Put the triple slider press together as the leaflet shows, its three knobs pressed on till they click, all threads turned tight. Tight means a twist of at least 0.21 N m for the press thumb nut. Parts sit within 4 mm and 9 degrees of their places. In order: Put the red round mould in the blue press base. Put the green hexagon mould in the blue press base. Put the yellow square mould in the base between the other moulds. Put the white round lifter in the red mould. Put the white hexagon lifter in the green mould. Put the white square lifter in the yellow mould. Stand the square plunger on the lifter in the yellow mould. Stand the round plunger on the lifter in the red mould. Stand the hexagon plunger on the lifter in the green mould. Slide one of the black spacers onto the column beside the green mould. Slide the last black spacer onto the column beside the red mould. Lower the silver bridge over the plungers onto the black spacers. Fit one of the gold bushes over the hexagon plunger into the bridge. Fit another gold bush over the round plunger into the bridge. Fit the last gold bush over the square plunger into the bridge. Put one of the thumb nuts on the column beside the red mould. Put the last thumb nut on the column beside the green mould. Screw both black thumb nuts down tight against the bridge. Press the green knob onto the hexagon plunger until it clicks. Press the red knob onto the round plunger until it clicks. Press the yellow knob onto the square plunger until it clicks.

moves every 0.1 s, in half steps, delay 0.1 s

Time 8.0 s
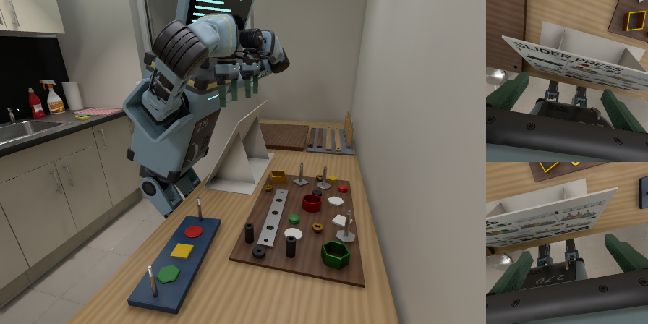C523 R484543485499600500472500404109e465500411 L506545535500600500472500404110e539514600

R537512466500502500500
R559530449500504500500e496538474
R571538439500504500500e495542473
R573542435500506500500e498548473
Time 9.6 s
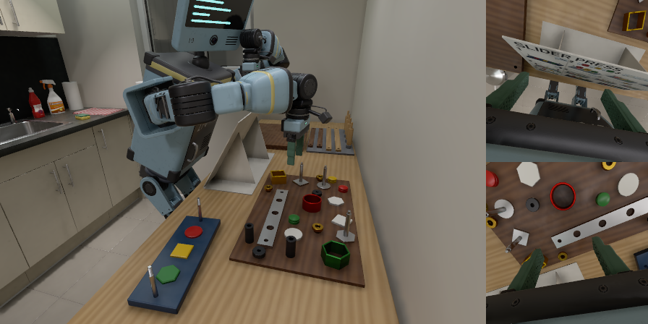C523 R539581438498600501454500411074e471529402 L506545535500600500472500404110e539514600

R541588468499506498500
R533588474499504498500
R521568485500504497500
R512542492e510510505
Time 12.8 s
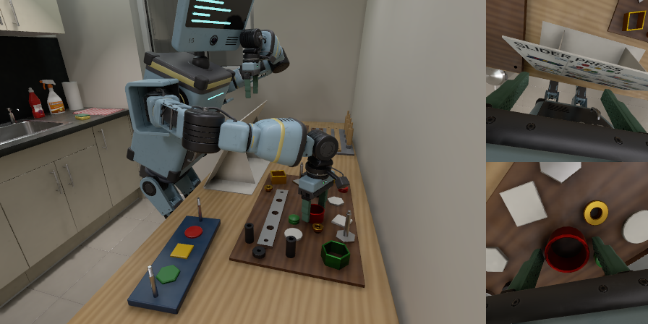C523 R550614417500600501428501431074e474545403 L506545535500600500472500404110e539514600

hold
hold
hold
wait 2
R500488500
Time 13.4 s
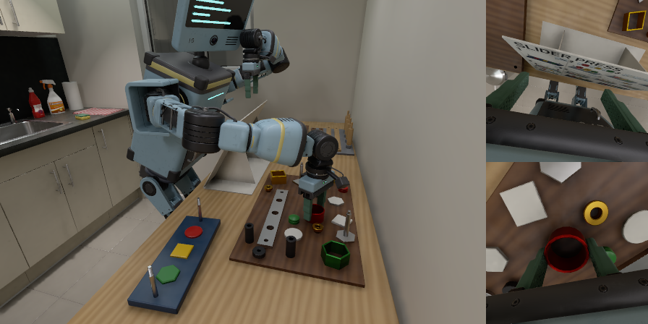C523 R550614417500600501428501431058e474545403 L506545535500600500472500404110e539514600

R496472498
R472462495
R444462490
R420474484e426480460
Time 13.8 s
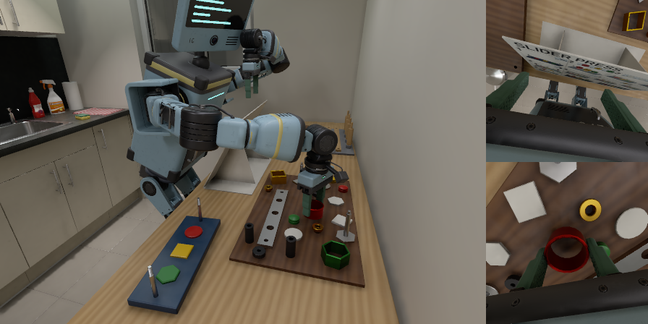C523 R547609417500600501428501431058e472542401 L506545535500600500472500404110e539514600

R408486482
R402494481
R399494481
R399496481
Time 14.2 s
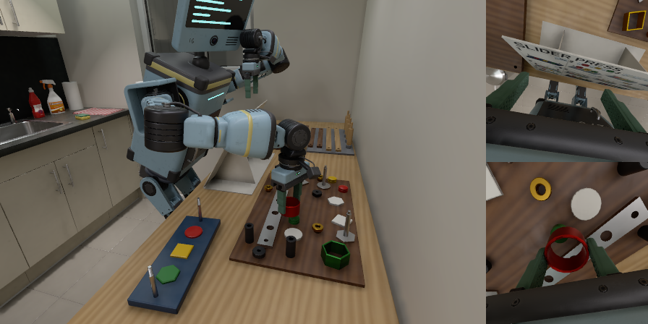C523 R528605412500600500428501431058e453540392 L506545535500600500472500404110e539514600

R399500481501500502500
R399502481
R402502481
R402502481
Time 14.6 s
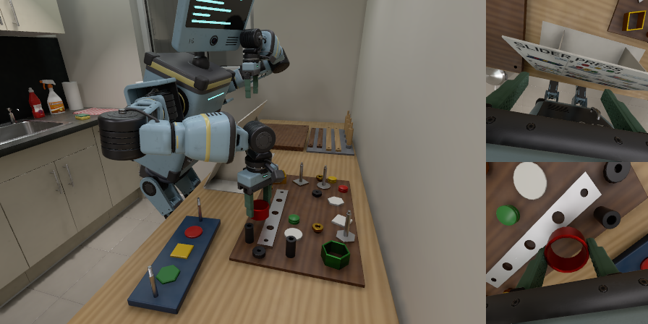C523 R506605408500600501428501431058e430542388 L506545535500600500472500404110e539514600

R402504481
R402504481
R402506481
R405508481e398520535 Le500500500
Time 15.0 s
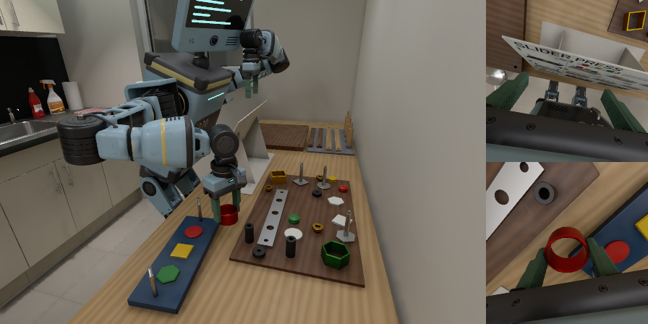C523 R484606403500600500428500431058e407545390 L506545535500600500472500404110e539514600

R413510482
R436510487
R461508491
R482506497
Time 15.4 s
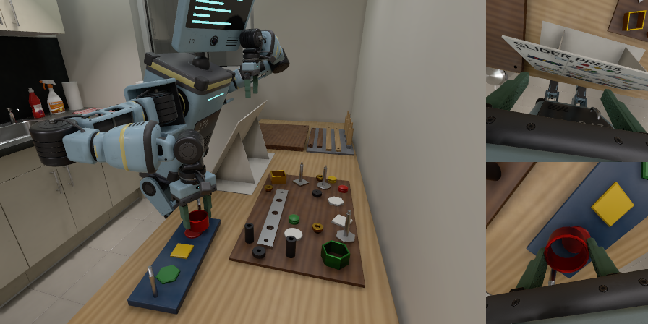C523 R465608399500600500428500431058e388548398 L506545535500600500472500404110e539514600

R494502500
hold
hold
R502500493
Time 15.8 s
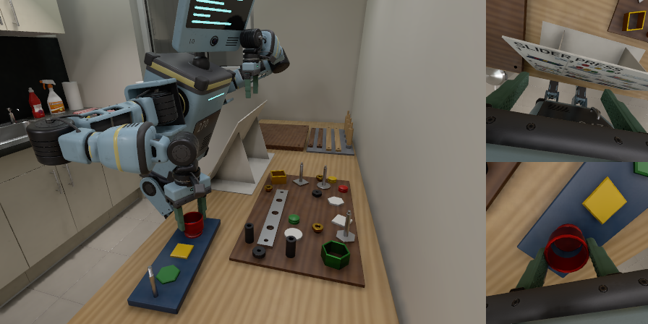C523 R463608399500600500428500431058e385548399 L506545535500600500472500404110e539514600

R504500489
R502506493
R500512497
R500514500
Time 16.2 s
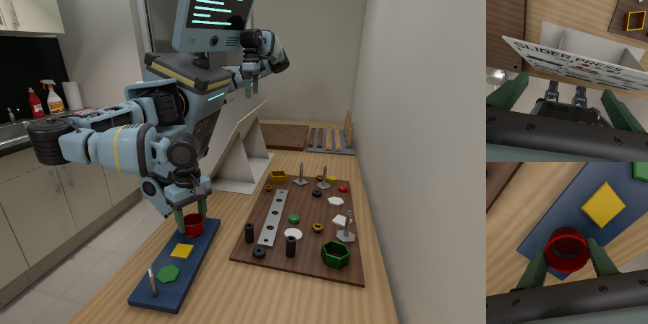C523 R463609397500600500428500431058e386548399 L506545535500600500472500404110e539514600

R500514500
hold
hold
hold
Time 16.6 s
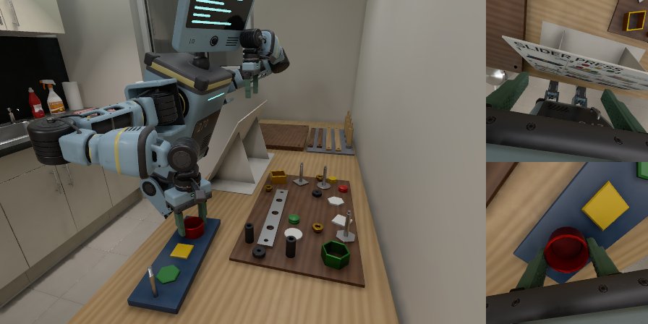C523 R463612397500600500428500431058e386548399 L506545535500600500472500404110e539514600

R500502500501500502516
hold
hold
hold
R500490500
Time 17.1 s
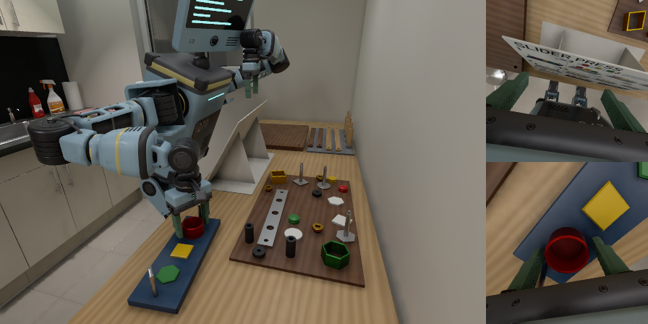C523 R463612397499600501428500431074e386548399 L506545535500600500472500404110e539514600

R500474500e496508501
R517458496499502498500
R546448487499506498500
R574456479499512498500
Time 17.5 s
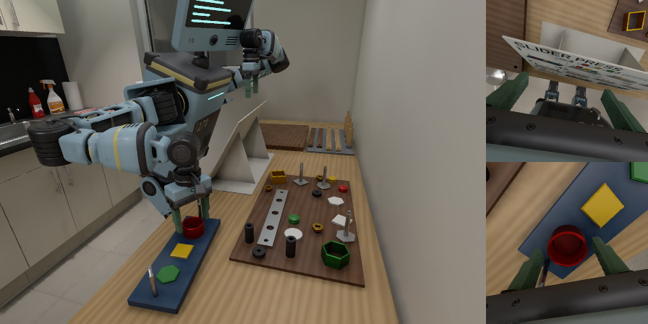C523 R465606397500600500427500431074e387548398 L506545535501600500472500404110e539513600

R596470473496518495500
R604482471493524495497
R607488469493526495500
R607492469492528497500
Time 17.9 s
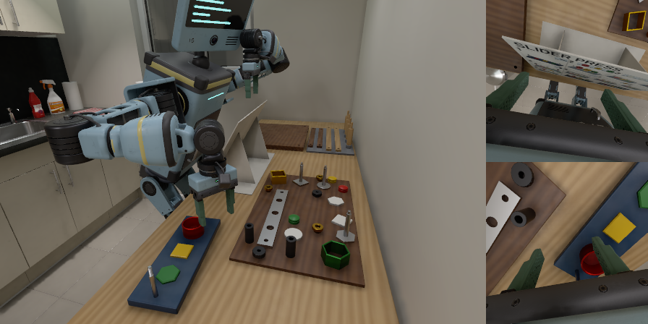C523 R484599392502600498419500441071e405545391 L506545534500600500472500404110e539513600

R605494468490530495500
R606496467490528495500e598486495
R606498467490528495500e602482502
R609498467490530495500e608484510
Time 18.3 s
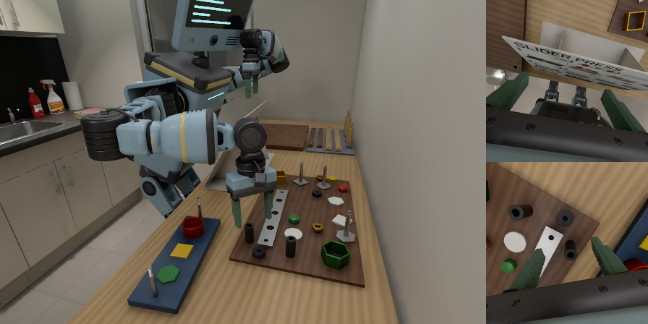C523 R507598385503600492408500460071e428541388 L506545535500600500472500404110e539513600

R606500467490530498500e608490518
R606502467490528498500e610496527
R606502467489526496500e613496537
R597506469490524498500
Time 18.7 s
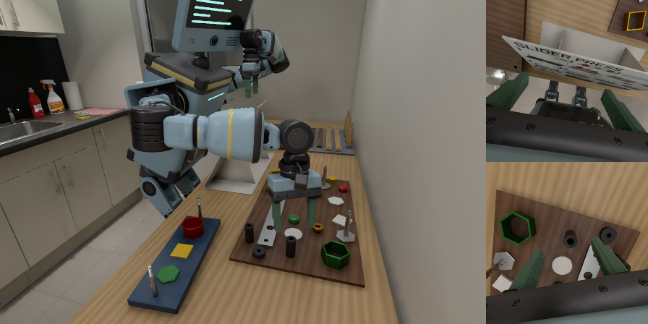C523 R531598379502599486402500482071e452539392 L506545535500600500472500404110e539514600

R586510471493518498500
R571516476494512500500
R542524485
R513532494497502500500
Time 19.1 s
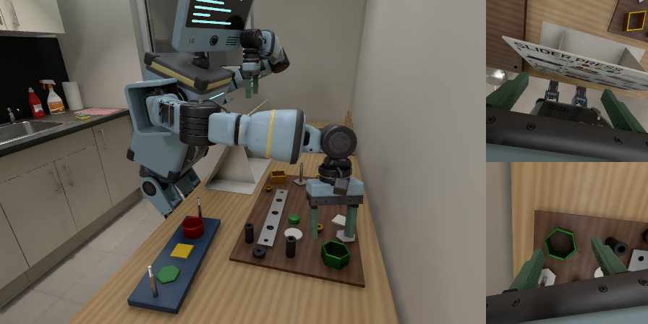C523 R551600373500598481400500496071e475541403 L506545535500600500472500404110e539514600

R499524496
hold
hold
hold
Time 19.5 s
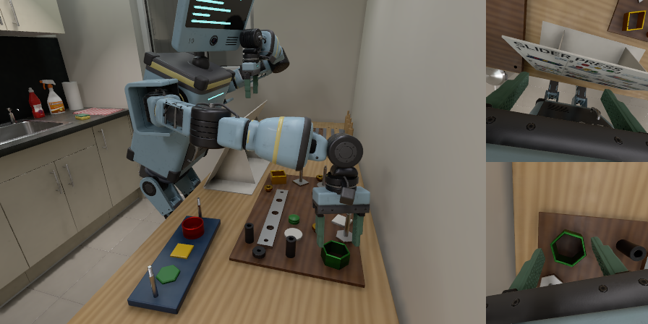C523 R553605373500598480400500497071e478543405 L506545534500600500472500404110e539514600

R498510504
R498520507502500499500
R500526506
R501526502
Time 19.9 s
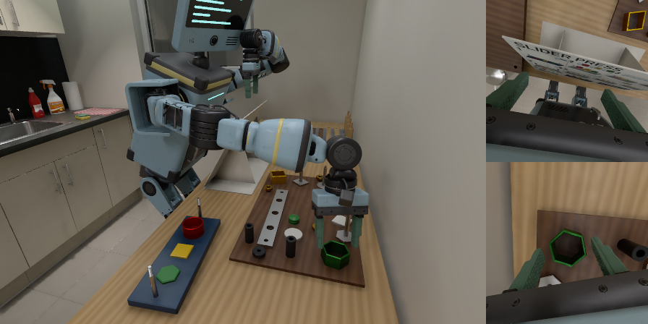C523 R552607374501598480400500497071e478544405 L506545535500600500472500404110e539514600

R500524500
R500520500
R500516500
R500514500
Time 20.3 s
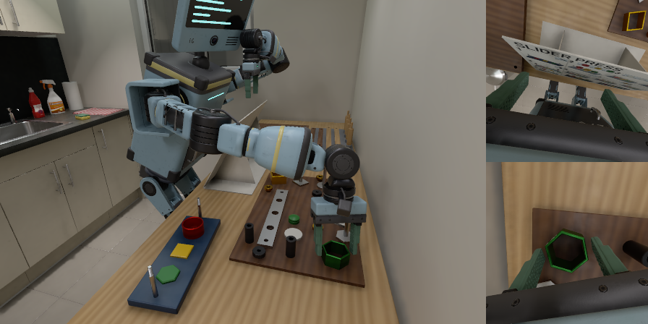C523 R552612374501598481400500498071e478547405 L506545535500600500472500404110e539514600

R500508500
hold
R500500500500500500480
hold
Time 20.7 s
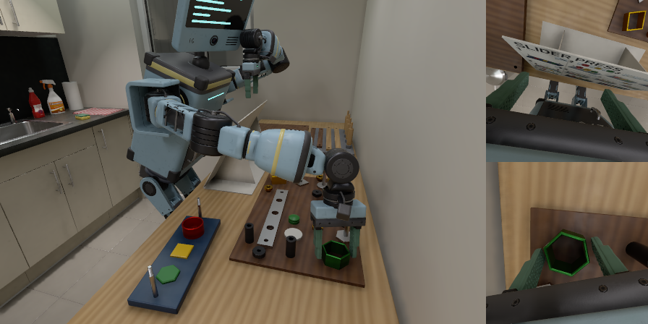C523 R553614374501598481400500497071e478547406 L506545535500600500472500404110e539514600

hold
hold
hold
hold
R500486500
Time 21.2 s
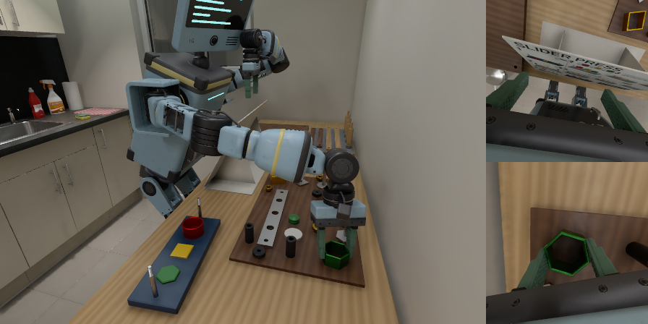C523 R552614374501598481400500497055e478547406 L506545535500600500472500404110e539514600

R500466500
R500442500
R493428501
R459440495
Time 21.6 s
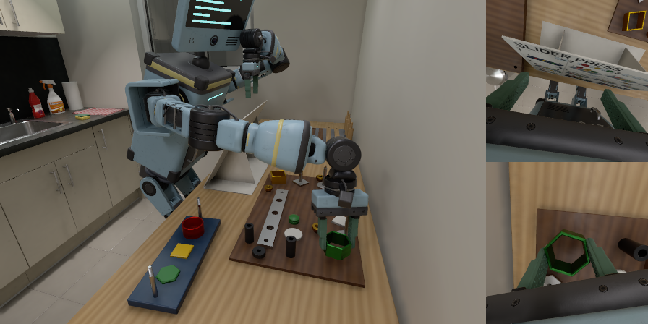C523 R552605374501598481400501497055e478544405 L506545535500600500472500404110e539514600

R423464490502502499500
R399486487502506499500
R392496487501508502500
R392504487501508502500
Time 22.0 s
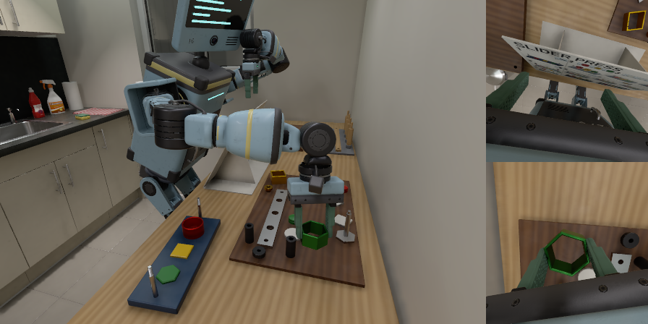C523 R535597371501598480400501500055e461539395 L506545534500600500472500404110e539514600

R392506487503508500500
R389508487501508502500
R392510487501510502500
R392510487501510502500
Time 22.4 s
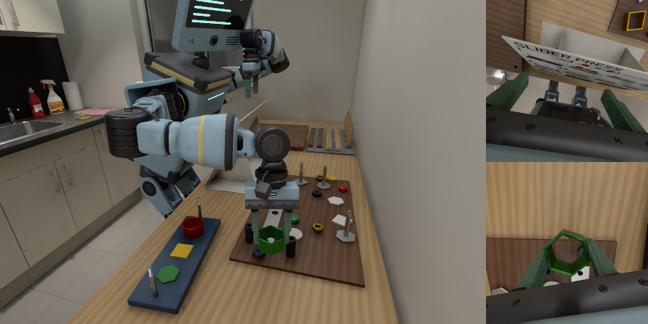C523 R511599368500598480400501506055e437541389 L506545535500600500472500404110e539514600

R393512486501508502500
R395512488500508500500
R395514488500508500500
R393516486501508502500
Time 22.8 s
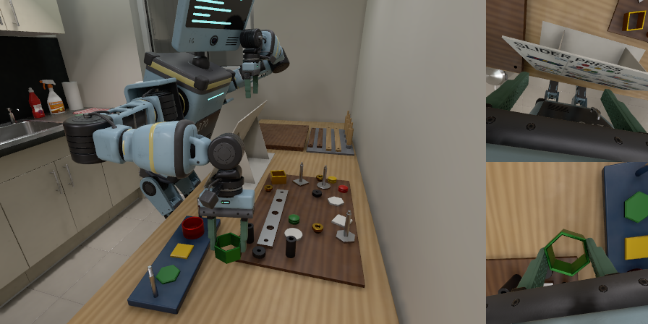C523 R487601365498598480401501513055e415544389 L506545535500600500472500404110e539514600

R395518488501508502500e410520527 Le501500502
R397520488500508500500
R409524489502506499500
R428524490501504502500
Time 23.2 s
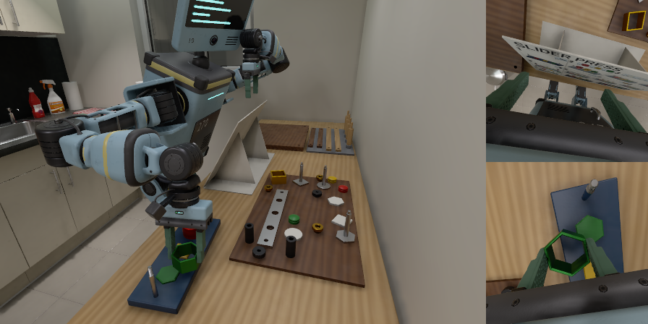C523 R464605362497598481402501519055e394547395 L506545535500600500472500404110e539514600

R456516495
R480508498
R494504500500502500500
hold
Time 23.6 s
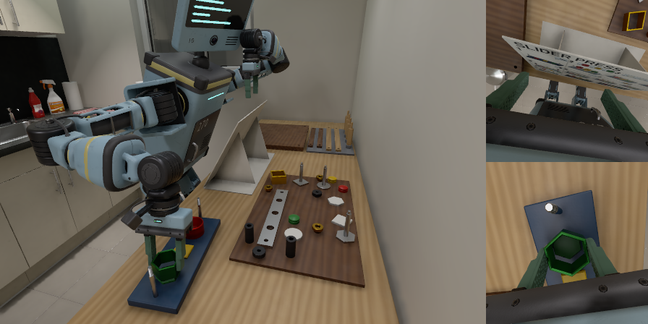C523 R456609360496598481402500520055e386548399 L506545535500600500472500404110e539514600

hold
R502498496498500501500
R502498490496500501500
R502504493
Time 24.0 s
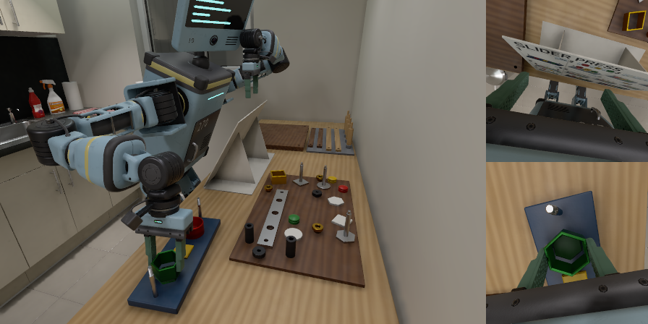C523 R456609360496598480402500520055e386548399 L506545535500600500472500404110e539514600

R499508498
R500510500e502506499
R500510500e500508500
R500506500
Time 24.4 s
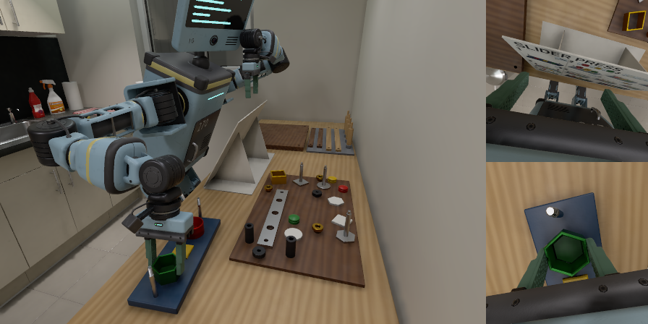C523 R456611359496598479402500521055e386548399 L506545535500600500472500404110e539514600

hold
hold
R500502500500500500517
hold
hold
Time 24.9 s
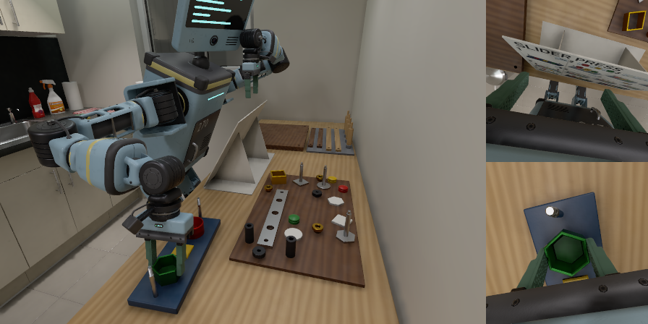C523 R456611359496598479402500521062e386549399 L506545535500600500472500404110e539514600

hold
R500492500
R500476500
R510460515
